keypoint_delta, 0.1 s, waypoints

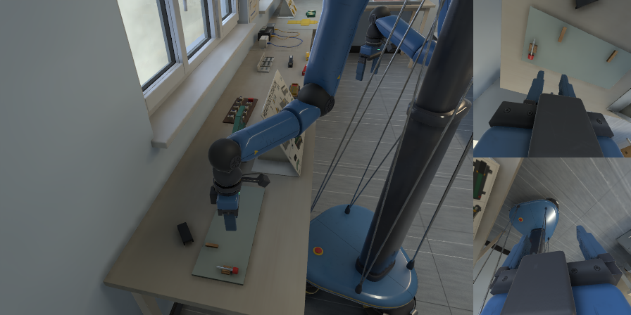R 527 505 1198, 0 100 0, 81 0 59, 94. L -49 611 517, 0 100 1, 6 -1 100, 33. Base. Camera 1501, -4 61 79, 100 6 0

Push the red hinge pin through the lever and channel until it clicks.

R500500500 L504509471503501498495500499 B500500500
